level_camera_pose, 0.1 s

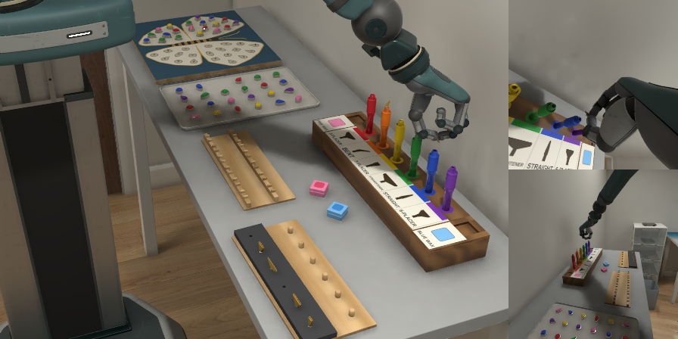R 298 597 990, 2 99 -17, 100 -1 4, 0, tips 18 38 107, 19 52 108, 7 45 63. Base. Camera 747, 0 55 84, 100 1 0
R574649497502599483600499504000t500500500i500500500m500500500 B500500500

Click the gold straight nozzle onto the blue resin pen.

R574649498512596473598492515000t500505497i501495497m500500501
